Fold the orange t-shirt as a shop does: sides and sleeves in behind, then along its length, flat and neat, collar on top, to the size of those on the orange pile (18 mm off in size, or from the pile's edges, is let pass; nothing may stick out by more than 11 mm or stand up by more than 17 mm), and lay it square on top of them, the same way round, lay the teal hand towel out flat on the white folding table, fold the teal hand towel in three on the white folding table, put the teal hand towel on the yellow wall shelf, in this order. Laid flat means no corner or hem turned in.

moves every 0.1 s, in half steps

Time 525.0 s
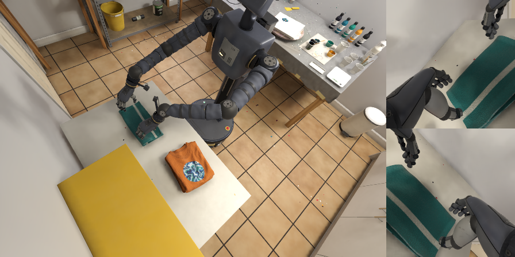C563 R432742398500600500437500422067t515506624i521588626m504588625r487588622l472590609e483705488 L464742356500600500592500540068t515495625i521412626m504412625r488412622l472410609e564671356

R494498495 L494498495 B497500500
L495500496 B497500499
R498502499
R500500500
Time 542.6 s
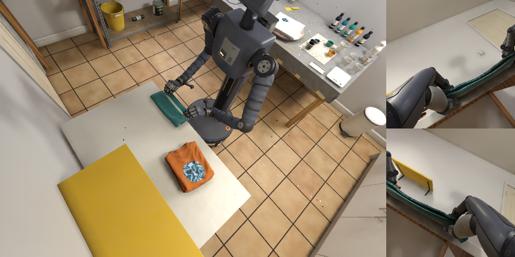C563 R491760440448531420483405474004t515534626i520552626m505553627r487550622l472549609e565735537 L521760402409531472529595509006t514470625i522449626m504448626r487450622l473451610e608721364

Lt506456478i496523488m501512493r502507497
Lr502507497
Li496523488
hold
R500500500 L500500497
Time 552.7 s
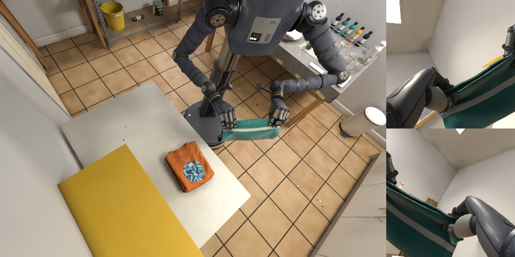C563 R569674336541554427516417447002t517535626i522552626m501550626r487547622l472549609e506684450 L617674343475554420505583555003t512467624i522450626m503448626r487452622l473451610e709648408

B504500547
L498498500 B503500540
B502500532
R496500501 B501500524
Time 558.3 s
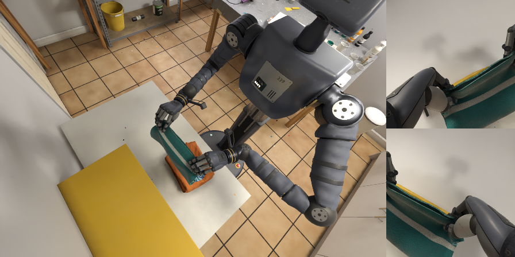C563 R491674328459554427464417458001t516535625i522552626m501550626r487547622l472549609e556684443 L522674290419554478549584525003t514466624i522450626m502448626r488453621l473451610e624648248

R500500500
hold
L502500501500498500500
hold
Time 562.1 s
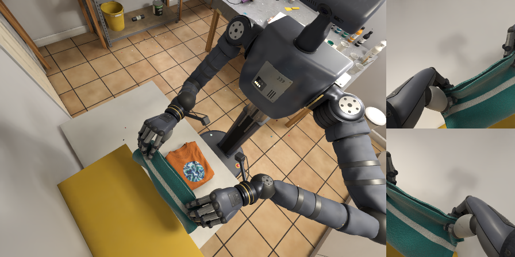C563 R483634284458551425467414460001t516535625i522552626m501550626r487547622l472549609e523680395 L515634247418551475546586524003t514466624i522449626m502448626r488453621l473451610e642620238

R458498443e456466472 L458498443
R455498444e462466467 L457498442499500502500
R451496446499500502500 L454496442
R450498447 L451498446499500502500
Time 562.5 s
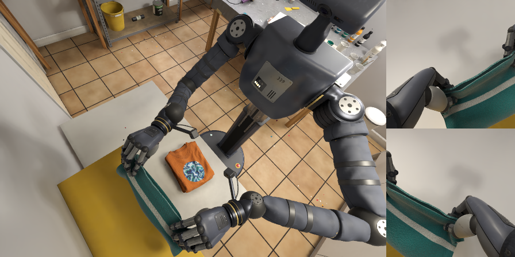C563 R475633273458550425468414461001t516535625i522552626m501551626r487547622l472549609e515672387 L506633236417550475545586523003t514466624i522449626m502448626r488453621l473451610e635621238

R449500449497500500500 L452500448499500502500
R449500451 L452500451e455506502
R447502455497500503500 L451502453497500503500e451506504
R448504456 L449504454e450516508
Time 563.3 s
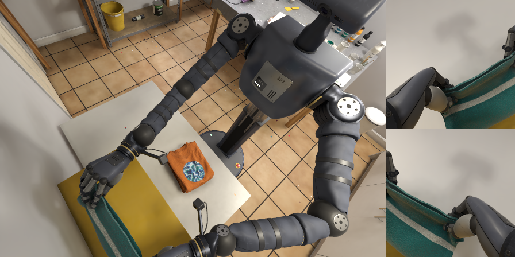C563 R452636252457548423471412462001t516535625i522552626m501551626r487547622l472549609e510658369 L483635216416547475543588521003t514466624i522449626m502448626r488453621l473451610e613630243

R449514464 L453514462497498503500e437526527
R457514471497500500500 L460514470e442516525
R471510482 L472512480e458504517
R485506490499502502500 L484504487e474494510
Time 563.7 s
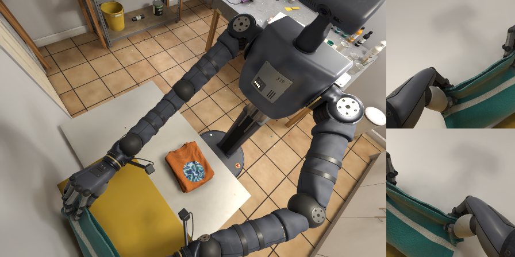C563 R442639245457546423471412463001t516535625i522552626m501551626r487547622l472549609e509649360 L474639208415546474542589521003t514466624i522449626m502448626r488453621l473451610e601633248

R494500498 L494498495e486494504
R500498500 L500498500i496524488e496498502
hold
hold
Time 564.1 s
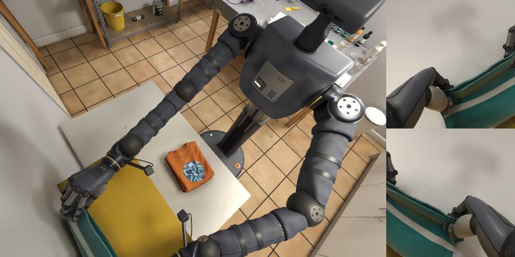C563 R442639245456546423471411464001t516535625i522552626m501551626r487547622l472549609e510648359 L473638208415546473541589521003t514466624i522449626m502448626r488453621l473451610e599632248

hold
hold
R502504501 L502504501
R503508503 L503508503
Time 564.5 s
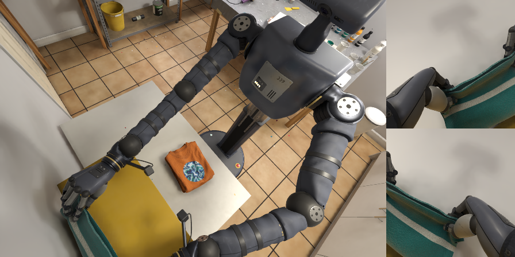C563 R442639245456546423471411464001t516535625i522552626m501551626r487547622l472549609e510648358 L473639208415546473541589521003t514467624i522450626m502448626r488453621l473451610e599633248

R505516507 L506514505
R507520508 L509520508
R510526510 L511526509
R514526511 L514526511
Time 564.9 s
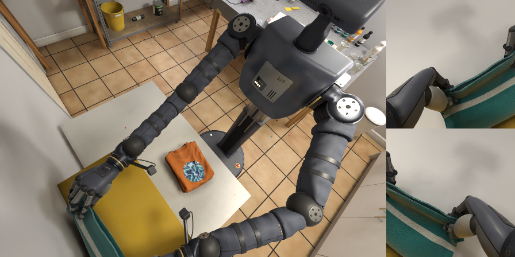C563 R444644247456546423471411464001t516535625i522552626m501551626r487547622l472549609e512652360 L475644210415546473541589521003t514467624i522450626m502448626r488453621l473451610e601635249

R517526514503500497500 L517524514501502496500
R519522518504500495500 L520522516502502494500
R522520518504500495500 L522520518504500495500
R522520518504500495500 L522520520505500494500
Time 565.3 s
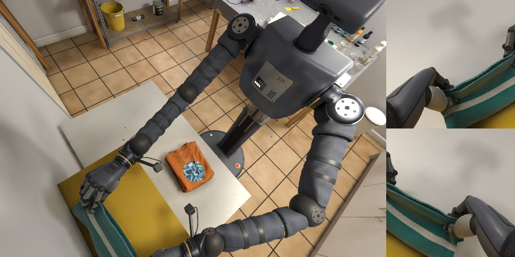C563 R448649250457549424468413462001t516535625i522552626m501551626r487547622l472549609e514658364 L479649213417549475545587523003t514467624i522450626m502448626r488453621l473451610e607640248

R521520519505500494500 L522518518505500494500
R521520519506498492500 L522520518505500494500t507458479
R520522516506498492500 L520520516506500492500
R519522515508500491500 L519520515508500491500
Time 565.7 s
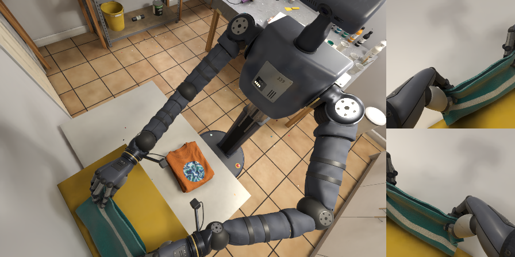C563 R453654254461555426464417458001t516535625i522552626m501550626r487547622l472549609e514663370 L484654217420555477549583527003t513467625i522450626m502448626r488453621l473451610e612639246

R517524517509500492500 L519520515508500491500
R517520517508500491500t505544477m504488494 L520522516508502491500
R519522515509500489500 L519520515508502491500
R519522515509500489500 L517522514509500489500
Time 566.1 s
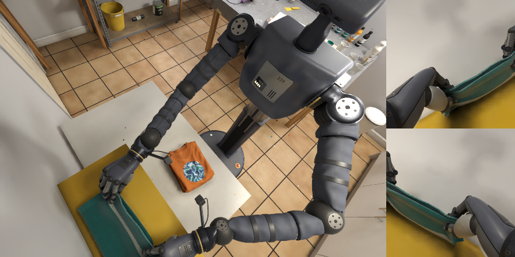C563 R457660257465562430458423453002t516535626i522552626m505551626r487547622l472549609e513665375 L488659220424562481555578531003t513467625i522450626m502448626r488453621l473451610e616635244

R519522515509500489500m500487493 L517522514510500488500
R516524515509500489500 L517522514508500486500
R514522514509500489500 L516520513507500488500
R514518511509500492500 L514518511508500491500
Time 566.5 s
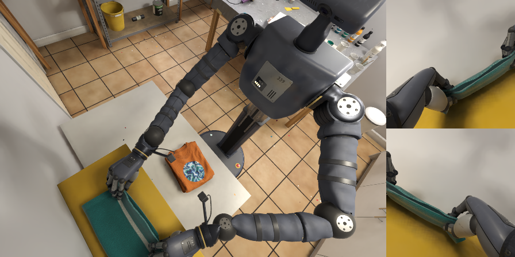C563 R460664260470568433452429449002t517535626i522552626m509551626r487547622l472549609e513667378 L491663223429568484561571535003t513467625i522450626m502448625r488453621l473451610e618630241

R509512508508500493500 L511514506506500492500m502513494
R505506504504500495500 L506506502
R502502501 L503502503
L502502501501500498500
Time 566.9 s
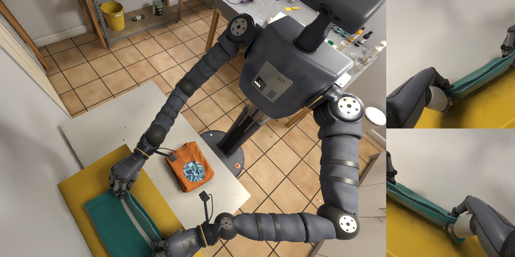C563 R462666261472571436450432446002t517535626i522552626m508551626r487547622l472549609e513667379 L493666224431571486563568537003t513467625i522450626m501449625r488454621l473451610e619628241

hold
hold
R500506503503500497500 L502504501501500498500
R500512503504500495500 L502510501504500495500
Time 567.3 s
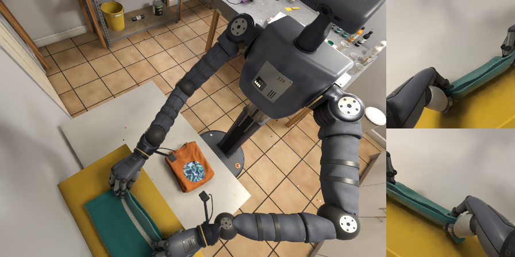C563 R462667261473572436449433446002t517535626i522552626m508551626r487547622l472549609e512667379 L493667224432572487564567538003t513467625i522450626m501449625r488454621l473451610e619628241

R502514501504500495500 L502512501505500494500
R502514501505500494500 L500512500504500495500t507457478
L500512500503500497500
R500512500r502494497
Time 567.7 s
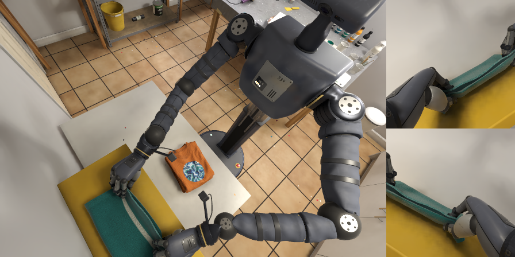C563 R462668262475574438448435445002t517535626i522552626m509551626r487548622l472549609e512666379 L493668225434574488565565539003t513467625i522450626m501449625r488453621l473451610e618627241

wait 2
R501510498 L501508498t507459480
R504508498t502536482i497481491m496491494r500501499l499504501 L503510497t506464484i497517492m503507496r500499500l498496501
Rt500512494i499501499m496506499r499514501l497513502 L501508496t503486495i499496500m502493500r499486502l497486502
R501506496t498487499i499519501m498522501r499524501l499525501 L498506496t502511500i500479501m500477500r499474502l499474500
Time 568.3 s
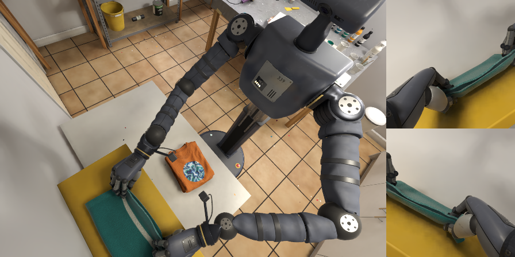C563 R463668262475574438448436444003t516535625i522554626m505554626r488551621l471554611e512667379 L494668224434574488566565539005t514466625i522448626m503446626r487449622l471445611e618627241

R496502492t499479500i499523500m499526500r500527501l501525499 L495502496t501520500i500476500m501481500r499473500l501476499
R493496492t499476500i499521498m499521498r501520499 L493498497t501523500i498480498m502483499r501481498l502487499
R495500496t500477500m499508499l502508498 L494500498501502498500t501522499i499488498m502491499r501491499l502492499
R498504499t500479499i500504499m500501500r500503500 L496502499t500521500i499495500r501497500l501496499
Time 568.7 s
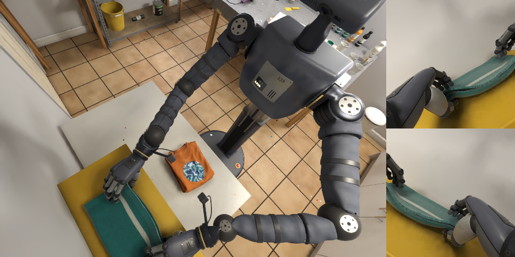C563 R462667260475574438447436444041t516523623i521578625m504580625r488579621l472579610e511665378 L493667223434574488566564539039t516476623i521422625m504423625r487421621l472422610e617626241

R498504496t499480499 L497502500t500521500i500499500m500499500
R497504495t499481500 L496504499t500518500
R497506495t499483501 L496506499t500517501
R497506495t499485501 L496506499t499515501
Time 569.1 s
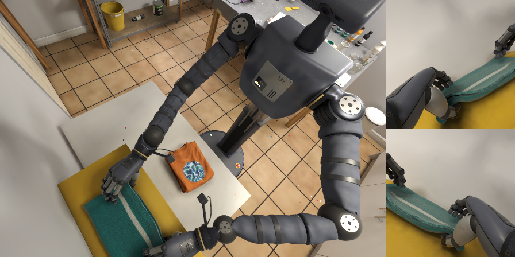C563 R461665260475574438447436444049t516515623i521579625m504579625r488579622l473581609e511664377 L492666223434574489566564539049t516485623i521422625m504422625r488421622l472419609e616625241

R497506495 L493506499
R497508495t499488500 L493508499
R497508495t499489500 L494508498t499511500
R495506493t499490501 L494506498
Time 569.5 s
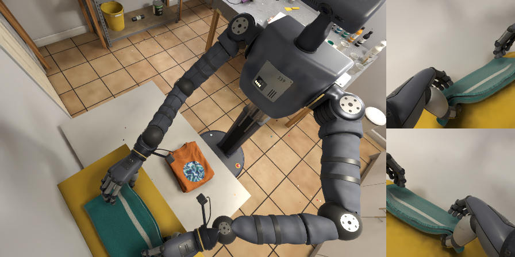C563 R461665259475574438447436444052t515512623i521579625m504579625r488579622l473581609e510664376 L491665223434575489566564539052t516488624i521422625m504422625r488421622l472419609e616624241

Rt499492501 L494508498t498509500e494498501
Rt499494500 Lt498507500
Rt499496500 Lt498505500
Rt499496500 L496510499t498504500
Rt499497500 Lt498503501
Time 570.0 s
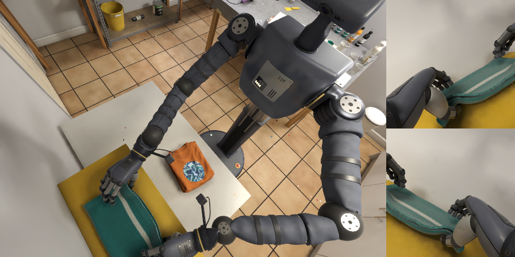C563 R461664259475574438447436444053t515511624i521579625m504579625r488579622l473581609e510663376 L491664223435575489566564540052t515489624i521422625m504422625r488421622l472419609e615623241

Rt499498500 Lt498502501
Rt499499500 Lt498501501
Rt499499500
Rt499500500 Lt498501500
R497506497t499500500 L497504497
R498500499t499501500 L500500500
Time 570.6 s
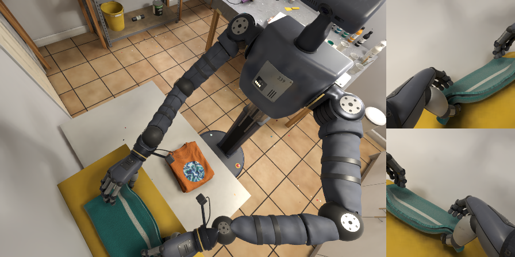C563 R461665259475575438447436444051t515513624i521579625m504579625r488579622l473581609e510663376 L491665223435575489566564539050t515486625i521422625m504422625r488421622l472419609e615623241

R503498503 L505498504t499501499
R511496509t499501500 L508496509
R519494515t500502500 L516496515
R522496518t501502500 L523496519t500499500
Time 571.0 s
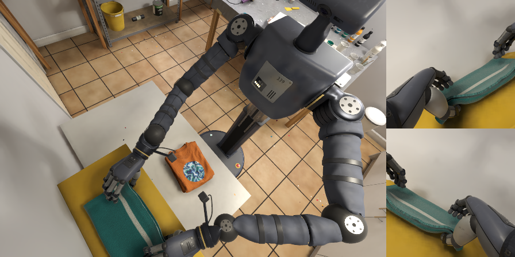C563 R462664260475575438447436444050t514514624i521579625m504579625r488579622l473581609e511665378 L493664224435575489566564539051t514487624i521422625m504422625r488421622l472419609e617622240

R523498519 L525498520t501498500
R522500518 L521498519
R516500513 L514500511
R509502508 L509502508
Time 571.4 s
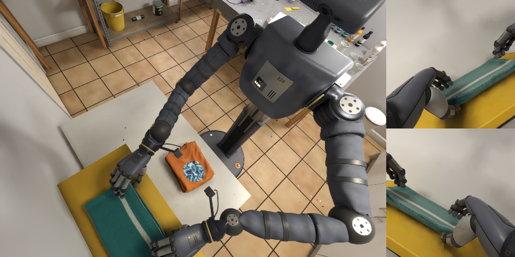C563 R467664264475575438447436444049t515515624i521579625m504579625r488579622l473581609e513668381 L497664228434575489566564539049t515485624i521422625m504422625r488421622l472419609e622622239

R505500504
hold
hold
hold
R505500504 L503500505
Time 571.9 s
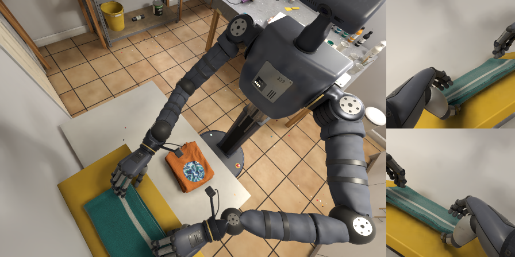C563 R468664265475575438447436444049t515515624i521579625m504579625r488579622l473581609e513669382 L498664228434575489566564539049t515485624i521422625m504422625r488421622l472419609e623622239

R511500509 L510498510
R520498516 L520498516
R527496524 L528496523e524490496
R531488528 L534488525e529484495
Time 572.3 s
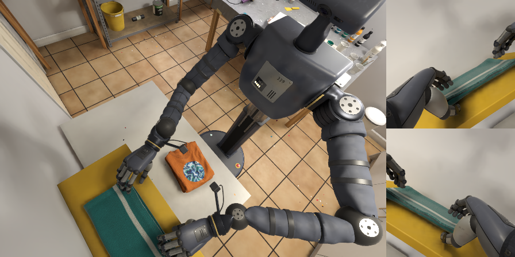C563 R472663268475575438447436444049t515515624i521579625m504579625r488579622l473581609e515671385 L502664231435575489566564539049t515485624i521422625m504422625r488421622l472419609e626621238

R529482531 L535478523e534484496
R523468532 L535470518e537478496
R519462531e484496520 L534462512e534468496
R516458531507498501500e473486517 L534460509499502494500e532458498
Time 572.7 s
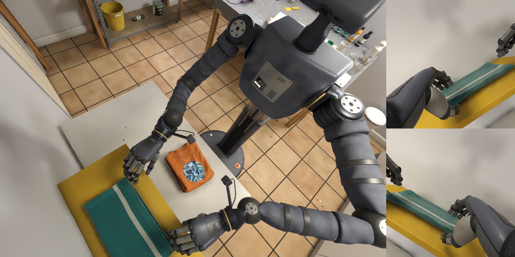C563 R477656275475575439447436444049t515515624i521579625m504579625r488579622l473581609e514673390 L510656235435575489566564539049t515485624i521422625m504422625r488421622l472419609e634616238

R515460533513496503500 L534460509497502487500
R515464533516496503500 L534462509494504482500
R511464534519496502500 L533464506492504481500
R510464536522496502500 L535464505494504482500
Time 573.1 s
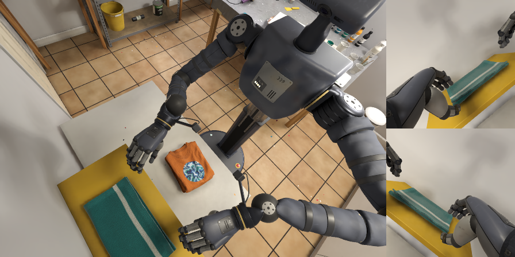C563 R480648283475582448450443435049t515515624i521579625m504579625r488579622l473581609e508668392 L518649237444582487575557535049t515485624i521422625m504422625r488421622l472419609e639604238

R508466538522496502500 L536466500495504481500
R508470535519496502500 L534470499494504482500
R503474531516498503500 L530474498494504485500
R502482522512498502500 L520482498496502489500
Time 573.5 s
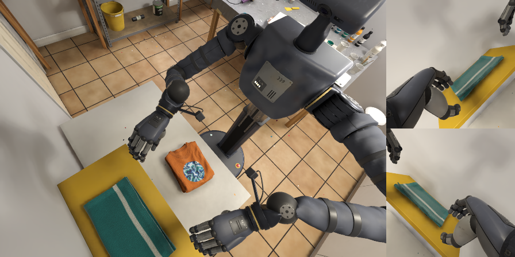C563 R482642291475587459453451427049t515515624i521579625m504579625r488579622l473581609e501661393 L525642236454587484582549530049t515485624i521422625m504422625r488421622l472419609e645594240

R502488514507498501500 L511488499498502493500e507490503
hold
L501500498501500498500
hold
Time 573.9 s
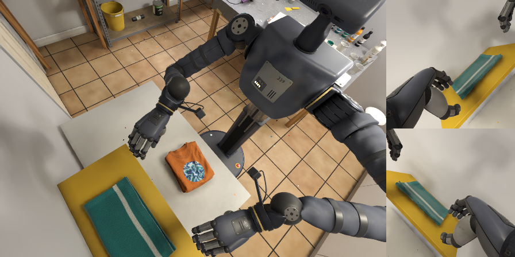C563 R482642292475588460453453425049t515515624i521579625m504579625r488579622l473581609e500660393 L527642236456588484583547530049t515485624i521422625m504422625r488421622l472419609e646592240

hold
R501500506t500496500i500504500m500504500r500504500l500505500 L502500504t500504500i500495500m500495500r500496500l500495500
R500502513501502498500t500487500i500513500m500513500r500513500l500511499 L506500505t500513500i500487500m500487500r500487500l500488499
R501504521t500480500i500520500m500520500r500518500l500517496 L512504507501498498500t500520500i500480500m500479500r500480500l500483496
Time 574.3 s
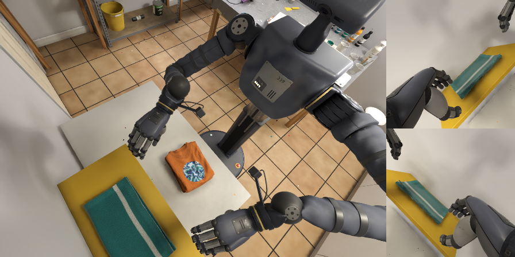C563 R482642293475589461452454425066t515507625i521588625m504588626r488588622l473589608e500660394 L527642237456588485583547530067t515494624i521412625m504413625r488412622l472409609e647592240

R502504530503502497500t500478499i500519500m500522500r500519500l500517494 L520504511501496496500t501521499i500481500m500478500r500481500l500484493
R503504538504502498500 L526506513501496496500t501515499l500490495
R505506545504502498500i500506499r500508499l499506497 L527506514501496496500t500507499i500494499r500492499l500494497
R505508545505504497500i500503499r500505499 L527506517502498494500e522516502
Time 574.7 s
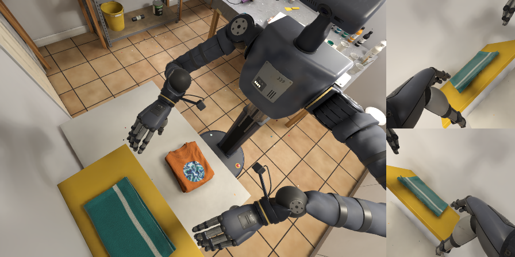C563 R483643302476590464450456425096t515489623i521604625m504606626r487605622l472604603e500661400 L533643239459590484584544533096t515512623i521395625m504394625r488394622l472397603e650593241

R503506544505504497500r500503500 L529506515502498494500
R503508544505502497500m500501500 L530508514504496495500
R503508544505502497500 L527508514503496497500
R503506544504504498500 L526508516501496496500
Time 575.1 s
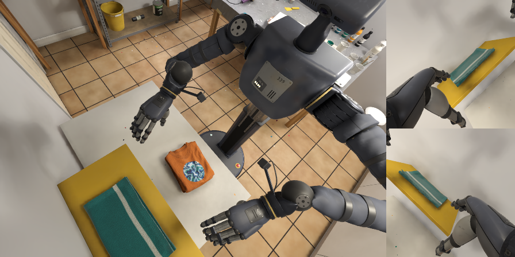C563 R483645312477592468447460425096t515488623i521606624m504606626r487607622l472604602e500661407 L539645243463592485584540536096t515512623i521394624m504394625r488393621l472396602e655596241

R504506547504504498500 L529508515502496494500
R502506545504502495500 L529506515502498494500
R503508544504502495500 L529508515502498494500
R503508544505504497500 L527508514502496494500
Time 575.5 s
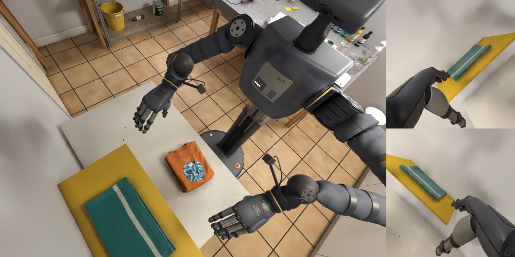C563 R484647322479593470445464425096t515488623i521606624m504606626r487607622l472604602e500662416 L546647246467593485585536538096t515512623i521394624m504394625r488393621l472396602e660598242

R503508544505504497500 L527506514501496496500
R503506544504502498500 L527506517503496497500
R503506544504502498500 L527506514504496495500
R503506541505504497500 L526506513502496494500
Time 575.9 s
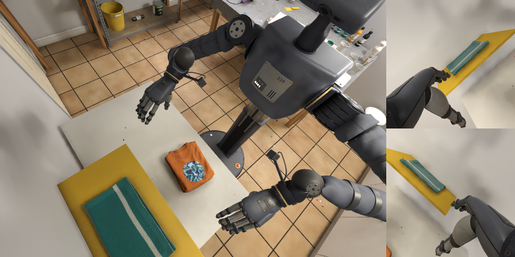C563 R485648331480594474442467425096t515488623i521606624m504606626r487607622l472604602e501661424 L552648249470595486585533542096t515512623i521394624m504394625r488393621l472396602e664599244

R504506534 L521506512501498496500
R502506522 L514504508
R500502513501500498500 L509502505501500498500
R499500507 L504502501
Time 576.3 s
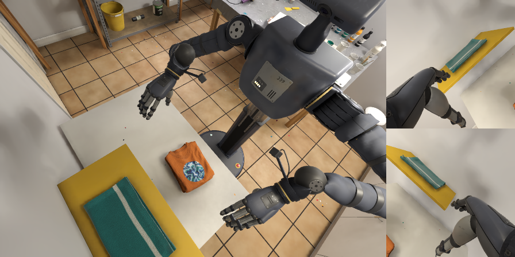C563 R486649336481595475441469425096t515488623i521606624m504606626r487607622l472604602e503660430 L555649251472595486585531542096t515512623i521394624m504394625r488393621l472396602e667601245

hold
hold
hold
hold
